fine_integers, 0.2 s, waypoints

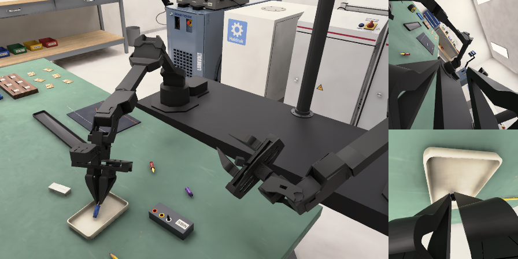R 655 -166 37, 48 30 -83, -47 88 5, 6. L 433 58 191, -25 -97 5, -72 22 65, 40. Camera 920 371 587, -65 -55 -53, -65 76 0
65464,-16581,3687,-6023,24922,2532,565,43322,5814,19094,13058,-8089,4805,4022

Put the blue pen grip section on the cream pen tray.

64839,-16883,2424,-6012,24917,2730,422,43352,5781,19076,13099,-8094,4831,3987
